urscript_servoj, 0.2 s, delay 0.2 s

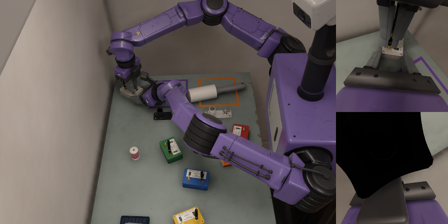R joints 114 31 59 69 85 100 28, 614 -232 860, -1 0 -100, 47 88 0, 7. L joints 109 -16 56 72 -117 -40 -77, 592 -231 822, 71 -45 -55, -54 -84 0, 54. Torso joints 590. Base. Camera 319 694 1815, 12 -64 -76, -99 -8 -8
servoj([1.9979, 0.5491, 1.0378, 1.2010, 1.4861, 1.7381, 0.4823]) # right
rq_move(235) # right
servoj([1.9076, -0.2716, 0.9774, 1.2530, -2.0504, -0.7035, -1.3440]) # left
rq_move(107) # left
set_torso([0.590])
set_base([0.000, 0.000, 0.0000])

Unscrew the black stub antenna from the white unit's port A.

servoj([1.9926, 0.5574, 1.0506, 1.2073, 1.4745, 1.7426, 1.0976]) # right
rq_move(194) # right
servoj([1.9083, -0.2707, 0.9780, 1.2554, -2.0538, -0.7052, -1.3399]) # left
rq_move(134) # left
set_base([0.000, 0.000, -0.0001])
